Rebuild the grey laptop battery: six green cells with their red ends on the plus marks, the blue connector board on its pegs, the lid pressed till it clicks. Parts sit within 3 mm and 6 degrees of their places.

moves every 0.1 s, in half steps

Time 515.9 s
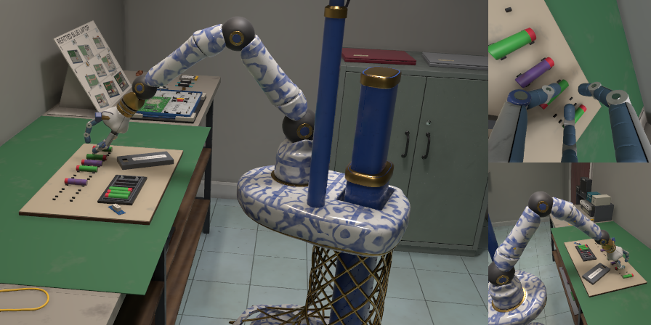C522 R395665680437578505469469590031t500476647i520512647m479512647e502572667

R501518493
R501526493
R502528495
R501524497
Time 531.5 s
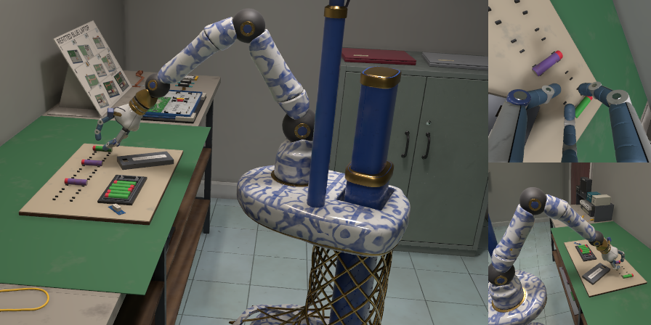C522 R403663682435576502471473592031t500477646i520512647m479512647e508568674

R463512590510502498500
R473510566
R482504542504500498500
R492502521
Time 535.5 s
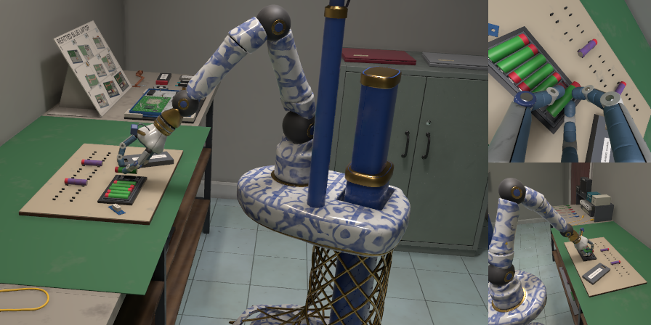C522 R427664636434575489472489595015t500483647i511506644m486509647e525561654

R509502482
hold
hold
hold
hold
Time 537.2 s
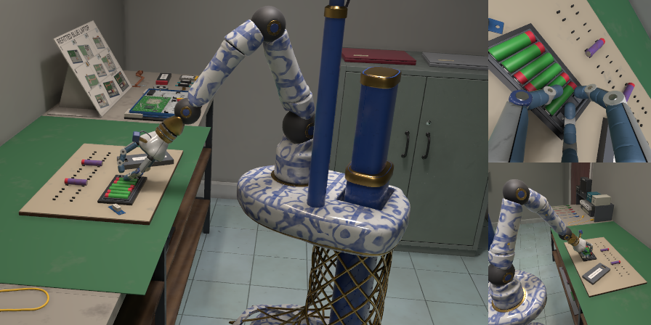C522 R428668634433574488471489595023t500479646i514508644m482511647e522562655

R500482496t500495502
R497478488
R494482483t500501500i502501501
R493496481t500503500i503502502
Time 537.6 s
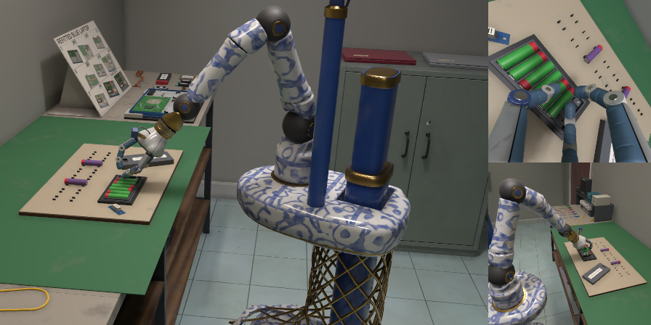C522 R427665631433574488471489595025t500476647i515509645m482511647e525562652

R496510486t500503499i504502502
R497520493
R499522498i502501501
R500522500m497499501
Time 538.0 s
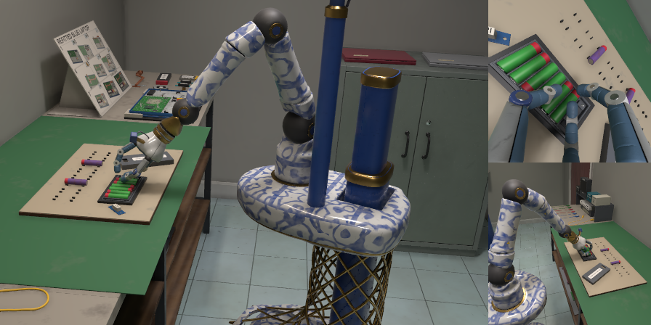C522 R427668630433574488472489595023t500479646i518510646m489512644e523563651

R499522498m493499502
R498518496m490501504
Rm486500505
Rm483499506
Rm480498507
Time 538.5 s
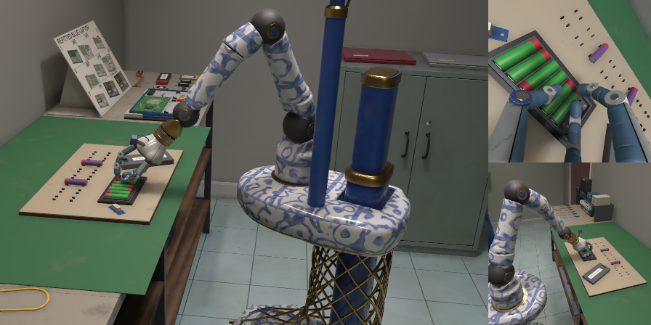C522 R427669631433573489472489595023t500479646i518510647m494515642e521564651

R500506496m478498508
R500496496m476498508
R500488496m474497508
R501490497m474497507e512498492
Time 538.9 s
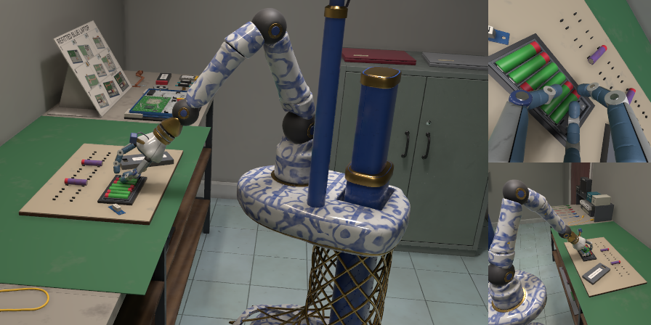C522 R426668630433573489471489595025t500479646i518510647m487515646e523563651

R501498497m476497505e507500488
Rm478495503e503502488
R501506497m478494503
R503506496m478493502e501502488
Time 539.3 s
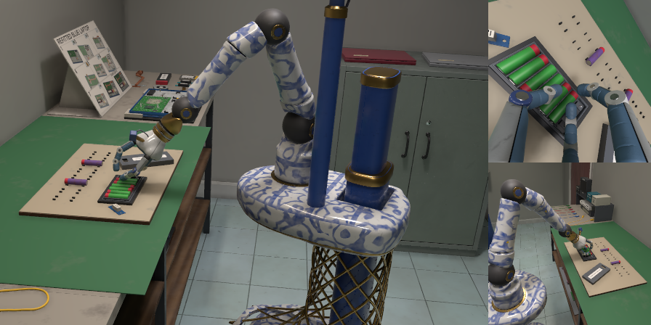C522 R426666630433573489471489595027t500479646i518510647m482513647e524563649

Re502504486
R504506494m480494502
R506492480501508497500m481494502
R508478461505516496500
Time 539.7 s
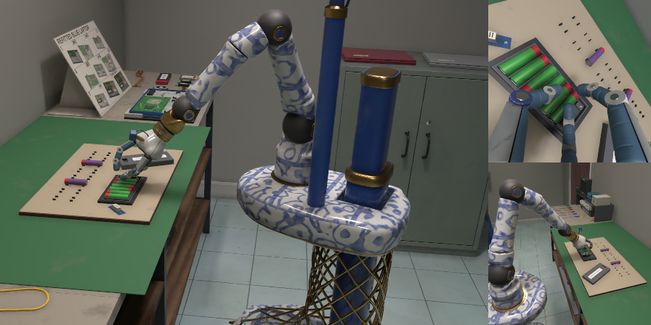C522 R427665629433574490473488596029t500479646i518510647m477509647e527564645

R511474438506526495500m485496502e551526406
R511478424506532495500m498498500e552540394
R511486420508536494500m508499499e543552394
R514492416508538494500m516504498e531560402
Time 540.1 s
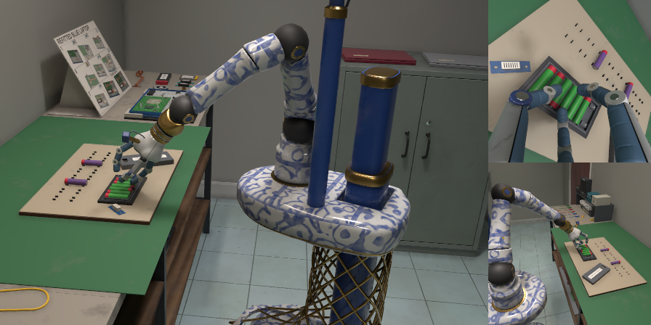C522 R429662616437577508493484599035t500479646i518510647m466506649e537571625

R515496418511538495500m514502498e517564413
R512498422511536495500m511503498e504568423
R513498423510536493500e495574432
R513498423507536492500e481582436
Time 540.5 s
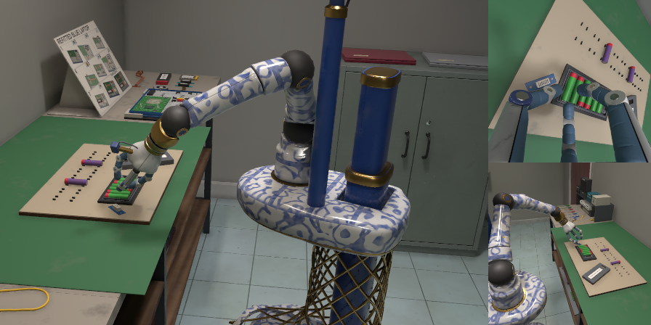C522 R432661600446578530519477595027t500479646i518510647m481510647e538585609

R513500423507534492500e467582447
R510502431508530494500
R509502449506524495500
R506500466505516496500
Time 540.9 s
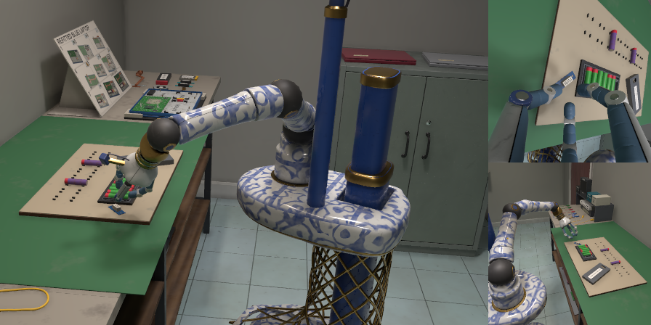C522 R434660587458579545538470588026t500479646i518510647m481510647e531600600

hold
R500500496
hold
hold
R492506511500502500500
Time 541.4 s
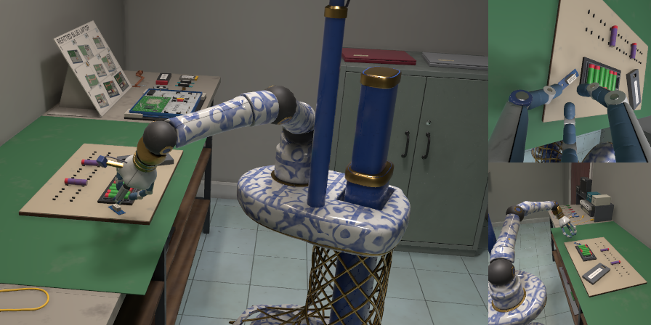C522 R435660584460579547540469586026t500479646i518510647m482510647e528603599

R484516523
R473528537
R468534546500502500500
R474534539
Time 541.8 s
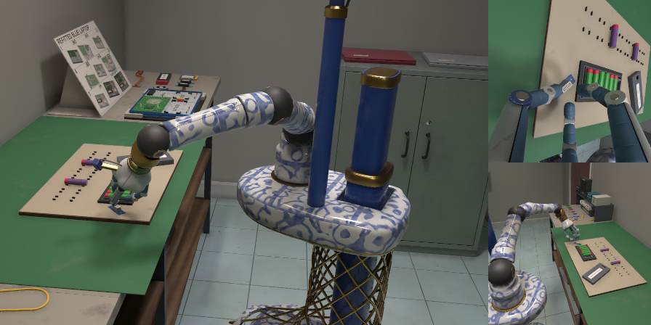C522 R430665591461578548542469585026t500479646i518510647m482510647e525604600

R483532526t500502500i497499500m503499500
R493528512t500508500i495498500m505498500
R496522506t500510500i495497500m504498500
R498514501t500505500i495497500m504497500
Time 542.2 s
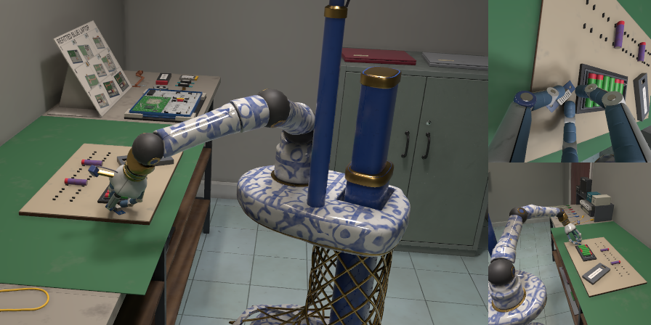C522 R428671595461578548542469585017t500485647i515509647m485509647e524606600

Rt500499500i495497500m504497500
R500502500t500501500i499499500m501499500
Rt500505498i496497497m504497497
Rt500507497i495497496m506496496
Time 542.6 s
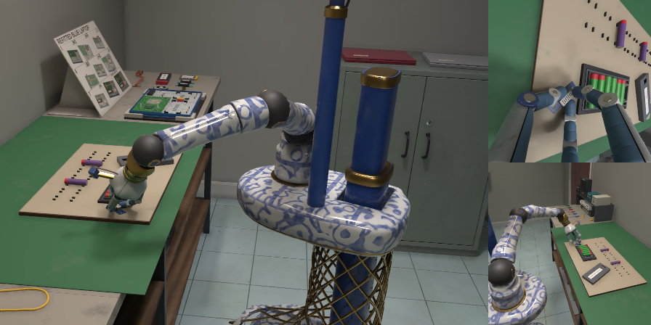C522 R428672595461578548542469585011t500487647i511506646m488508647e524606599

Rt500505498m505496497
R501496502t500502499i500501500m502497499
R500484500i502501501
R501470502i502501501
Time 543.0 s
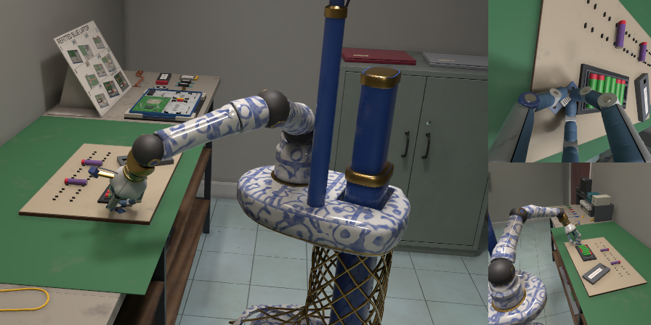C522 R428671595461578548542469585008t500488646i508505644m488509646e524606600

R500452509500496500500m502496498
R500440520500490500500
R501444544500480500500
R500462566500470500500
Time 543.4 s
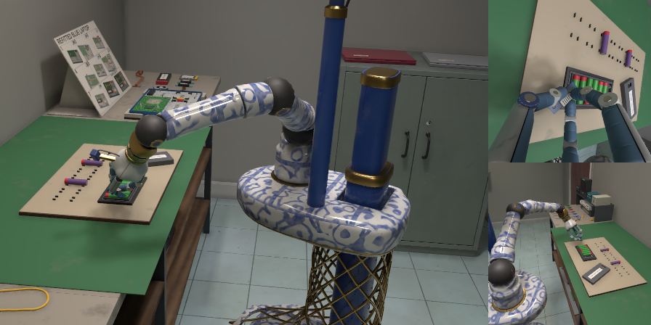C522 R427661599457579545535469588009t500487646i509505644m488508646e528596603

R503482578500462500500
R502494581500460500500
R502500581500462500500t500503499
R501506581502462499500t500504498i499499499m503496498
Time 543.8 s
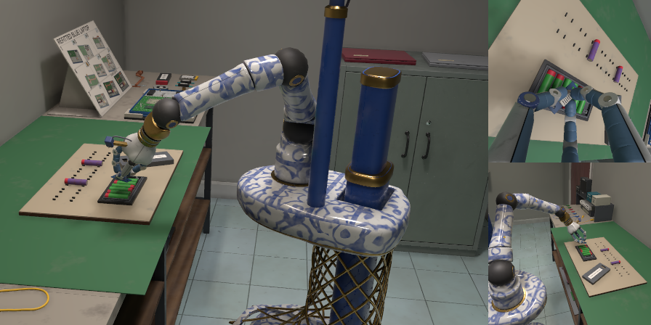C522 R428659615447579531509470595009t500487646i509505644m488508646e535580614

R501510583502460499500t500503499i500500501m502497499
R501512583500460500500i499500500
R501516581500462500500t500503499i499500500m503496499
R502518574500464500500t500504498i498499499m504496498
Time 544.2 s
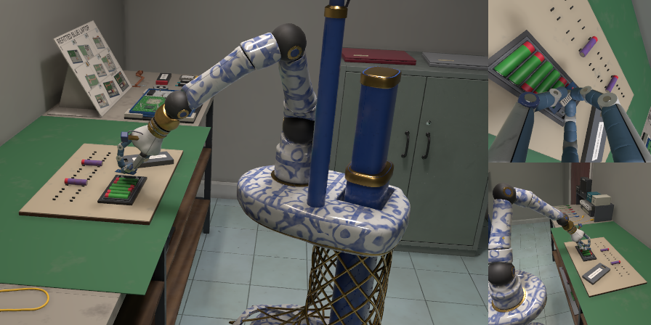C522 R428662631440579514482469593009t500488646i508505645m488509646e533568630

R500514557500472500500t500505498i498498499m505495497
R500506538500482500500i497498498m506495496
R500502518i499499499m505495497
R501502506t500503499i502501501m502496499
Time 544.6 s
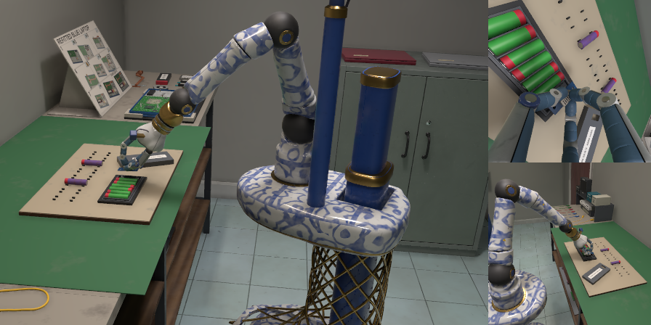C522 R428664640438579505468469590006t500488646i506504643m489509646e530564641

Rt500503498i502501501m502496498
Rt500503499m502496499
R500500500t500502499
R502510499
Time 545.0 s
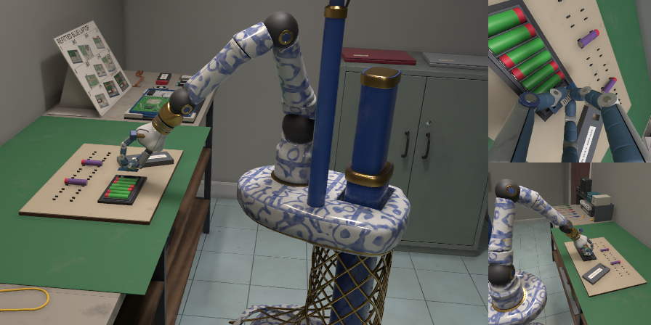C522 R428664640438579505468469590008t500488646i508505644m488509646e530564641

R504520498499502503500
R504522498
R504520498m502498499
R503518501t500501500m501499500
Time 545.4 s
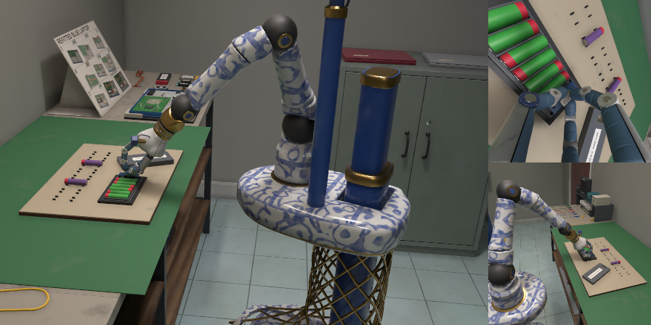C522 R429668639438578506469469590008t500487646i508505644m488509647e529566638

R501516502t500499500m499500500
Rt500498500i501501500m499500500
R498500501t500497500i502501500m498501500
Rt500496500i503502500m497501500
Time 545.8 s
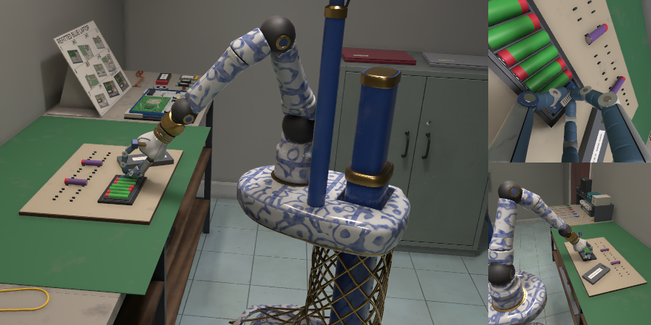C522 R429670640438578506470469590010t500487646i509505644m487510647e528566638

Rt500495500i503502500m496502499
Rm497501500
Rt500495501m498501500
R501498497t500495502
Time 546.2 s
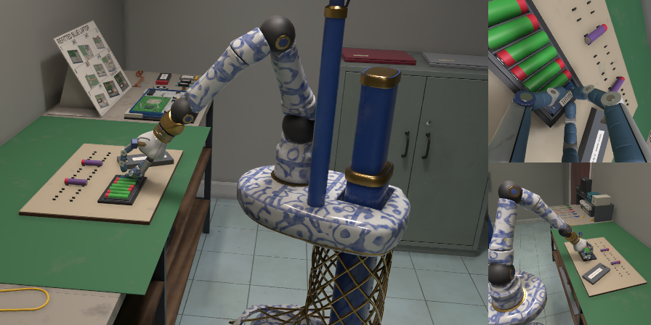C522 R428670640438578506470469590016t500485645i512507644m484511646e528566638

R501486497t500494502
R500474500m500499500
R501462506501496497500t500495502m501499500
R501458517503490492500t500497500i505503501m498501500
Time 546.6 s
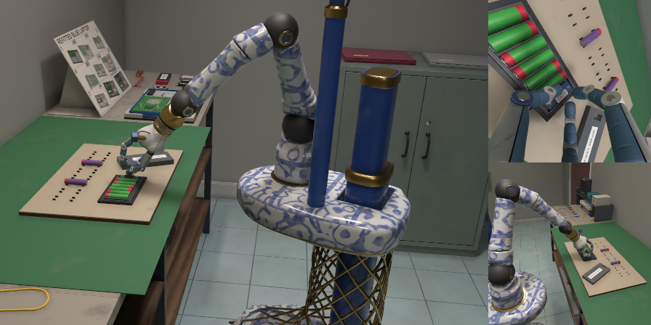C522 R429664640439579505467469589020t500479647i512507644m484510646e530564641

R505464535508476483500t500493500i511506502m492504500
R507472552512462474500t500488499i516509502m487506500
R507480563514454469500t500484499i518510501m484508500e484488585
R510486564515448466500t500483500i518510501m484509501e480498556
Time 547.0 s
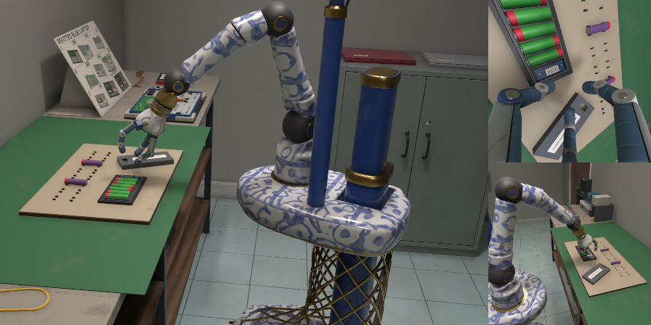C522 R431659650453588497439470574052t500465646i529517646m470517646e528560659

R512498563514446465500t500482500i517510500m484509500
R511504566514448465500t500482500i517510500m484509500
R509512566514448465500t500482500i517510500m483510500
R510516564516448464500t500482500i517510500m483510500
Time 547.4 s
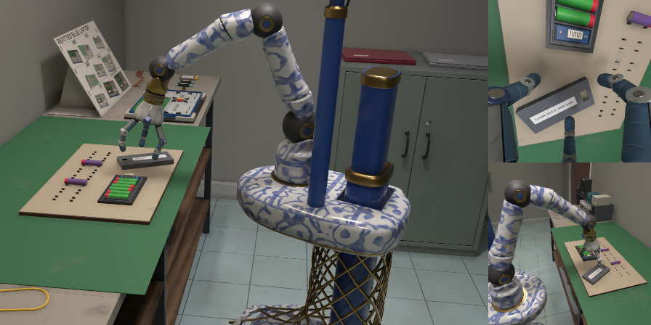C522 R434660664478597494411483542098t500442647i549528647m451528647e521562665

R508520560515450466500t500487500m487507500
R508520554515456471500
R508518540510468478500
R506512526507480486500
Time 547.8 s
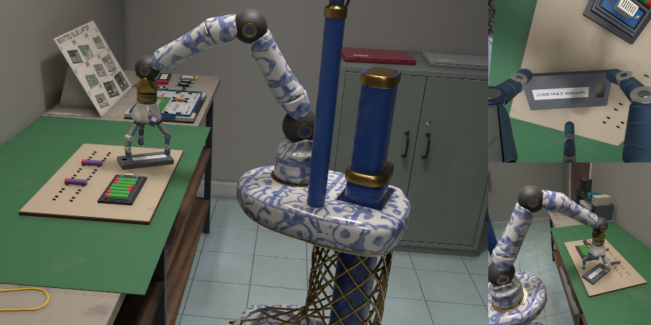C522 R436664674498600499401498515119t500432647i558533647m441534647e511566667

R501506513504490494500
hold
R500500500
hold
hold
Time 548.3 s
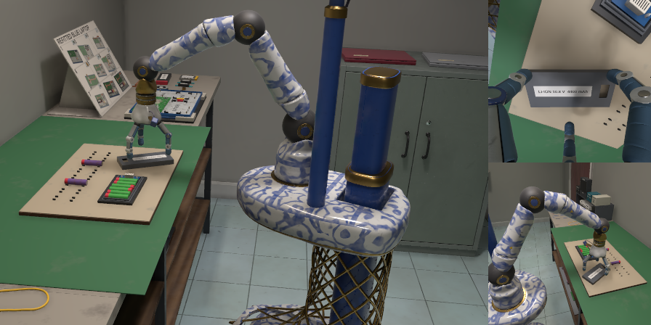C522 R436664675500600500401500512119t500432647i558533647m441534647e509567667

R501510497
R501520493
R501528493
R502530495
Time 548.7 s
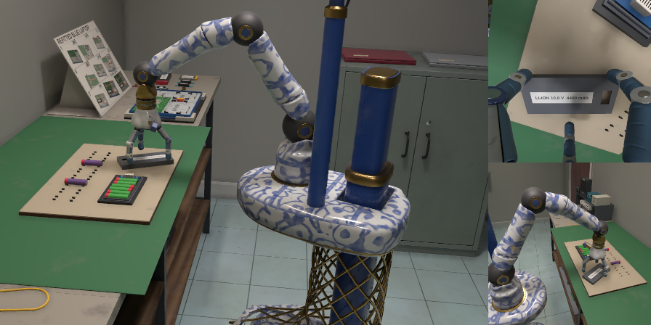C522 R436669673500600500401500512119t500432647i558533647m441534647e508568667

R501528497
R500522500t500505500i498499500m501500500
R500514500t500507500i494496500m506497500
Ri496498500m509495500
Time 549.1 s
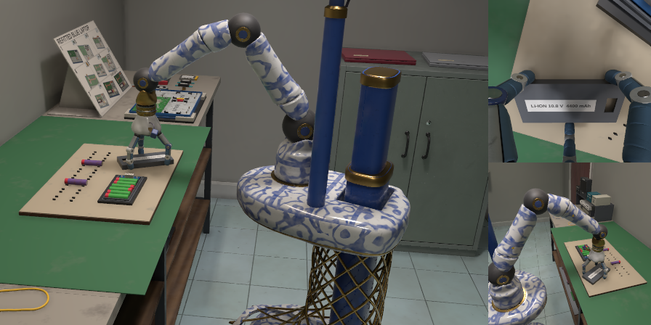C522 R436673673500600500401500512111t500437647i555531647m444532647e506569666

R500502500i496498500
Ri496498500m503498500
Rt500498500m499501500
Rt500502500i493496500m507496500
R500498500t500509500i485492500m516491499
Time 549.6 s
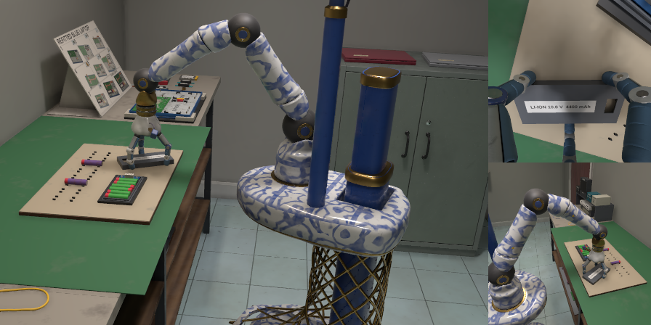C522 R436673673500600500401500512105t500438647i552529647m448530647e506569666

R500486500t500515500i479488499m523487498
R502472499500502500500
R499456494500508500500t500516499i477490497m526487497
R496446486500516500500t500513500i479493498m523489498
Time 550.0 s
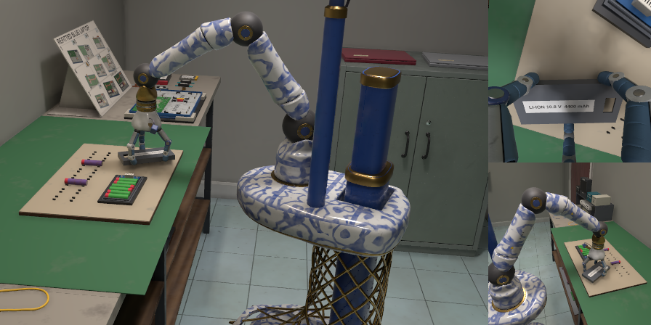C522 R436668673500600500401500514097t500443647i549525647m449528647e508568666

R493450470500534500500t500510500i483496499m520491499
R490464456500552500500t500505500i487499499m515493499
R486480447500562500500t500503500i490501500m512495500
R485492443500566500500t500501500i492502500m510496500
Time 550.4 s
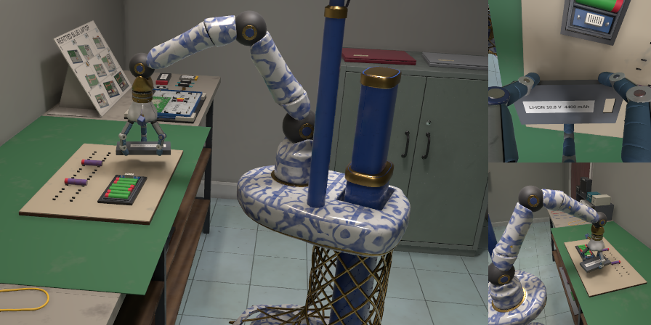C522 R434660665500600500411500545098t500443647i549527647m448528646e510568662

R485496445500568500500t500499500i494502500m509497500
R485498445500566500500t500499500i495501500m508498500
R486500442498568501500t500499500i496501500
R487504444498566501500i496500500
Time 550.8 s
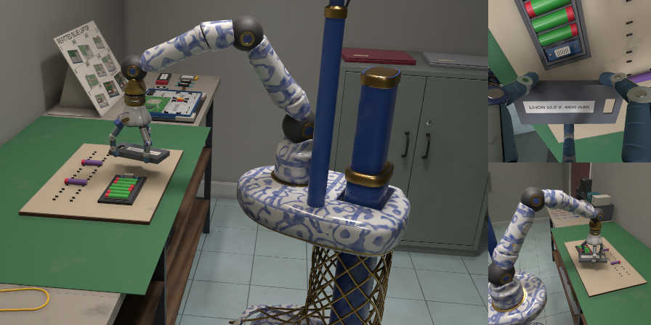C522 R431660653500600500443500582101t500442647i550528647m448529646e507570656

R487504444498566501500t500501500i494499500m510497500e489518459
R485504445500568500500t500504500i491498500m514495500
R485504445500568500500i489498500m515495500
R485506445498566501500m514495500
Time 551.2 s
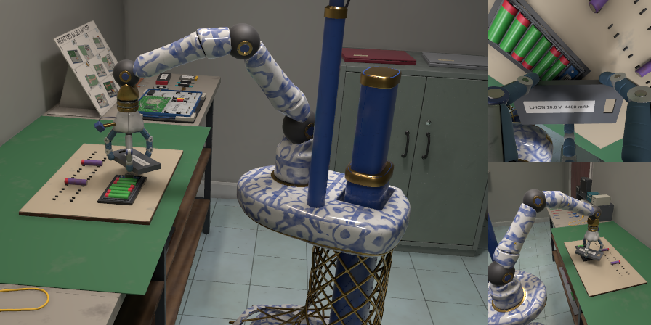C522 R428660641501600500488500599099t500443647i550527647m448529646e505574647

R487508444499566503500i490499500m513495500
R487508444501566502500t500502500m512496500
R486508447500564500500t500501500i491500500
R488510450498560501500m511496500
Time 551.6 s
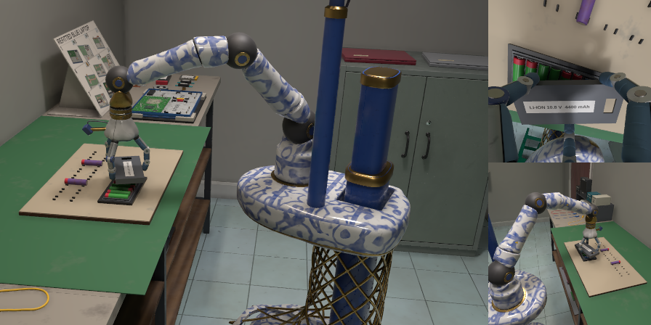C522 R425662630501600500535499594099t500443647i550527647m448529646e503579640

R490508460498546501500t499500500i492500500m510497500
R495504476500530500500i493500500
R498500490500514500500
R498500496
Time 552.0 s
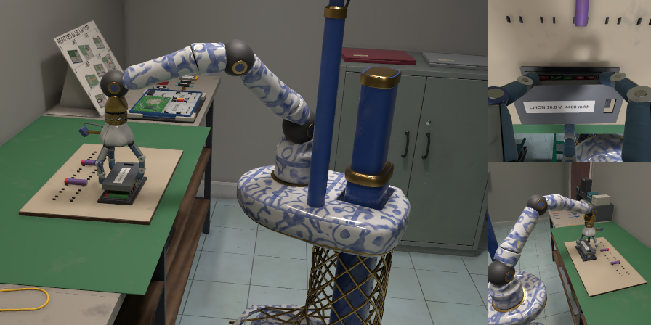C522 R424663624501600500557499582100t500442647i550527647m448529646e502583636

hold
hold
R499506503500502500500
R500514504
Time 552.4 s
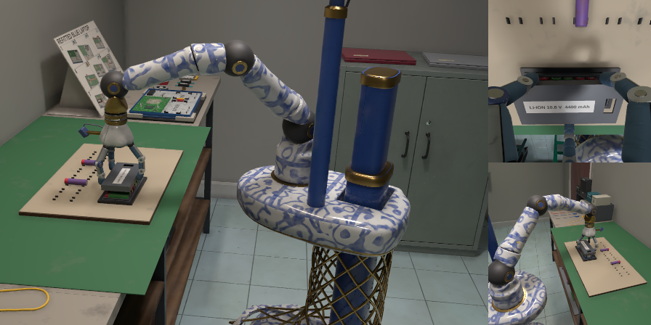C522 R423664624500600500558500582100t500442647i550527647m448529646e501583636

R501520506500502500500
R500520504500502500500
R501520502
R500520500i495500500m508498500
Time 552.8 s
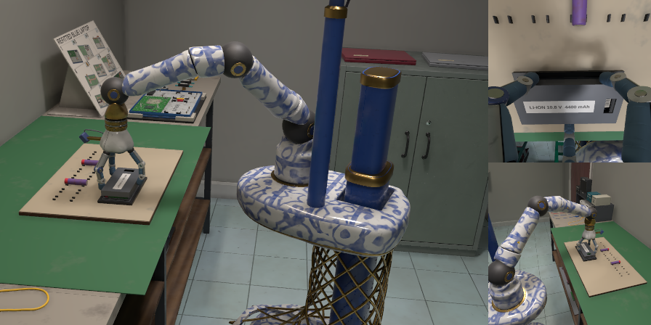C522 R423669625501600500558499581100t500442647i550527647m448529646e501584635

R500516500i498500500m503499500
R500512500t500499500i501500500m499500500
Rt500498500i501501500m499501500
Rt500497500i502501500m499501500
Rt500497500i502502500m498501500
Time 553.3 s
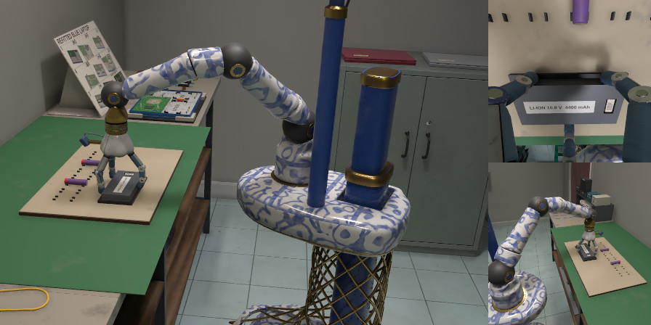C522 R423671625501600500558500581104t500440647i552528647m446530646e500585635

Rt500495500i505504500m496503500
Rm497502500
Rt500497500i503503500m499501500
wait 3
R501498502
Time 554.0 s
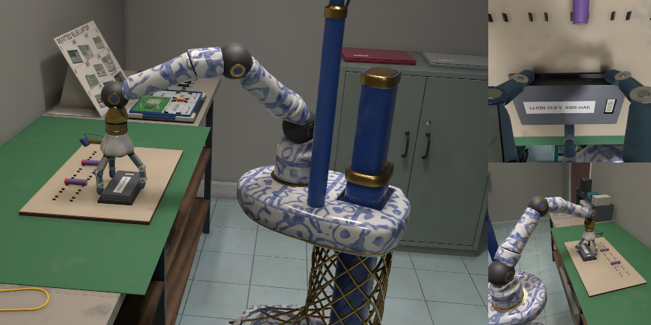C522 R423671625500600500558500581113t500435647i556532647m444532646e500585635

R501488502
R503476501t500505500i498499500m504498501
R514468498499500494500t500507500i493496500m508496501
R531470495499498487500i490495500m510495500
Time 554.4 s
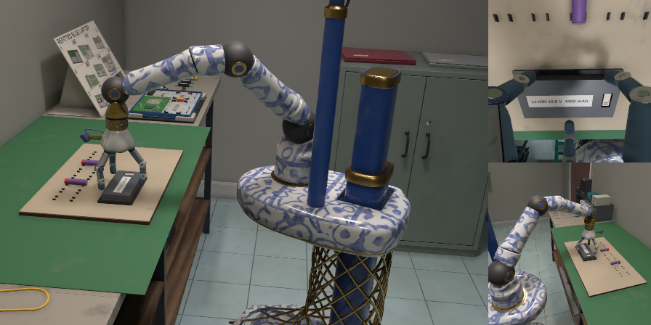C522 R425667625502600500558499581107t500439647i554531647m447530647e501583636

R541480494499498483500t500508500i496498500m504498500
R544494495499498483500i496498500m504498500
R531506496499500487500t500499500i494497500m505497500
R517512499498500492500t500509500i480488498m520488498
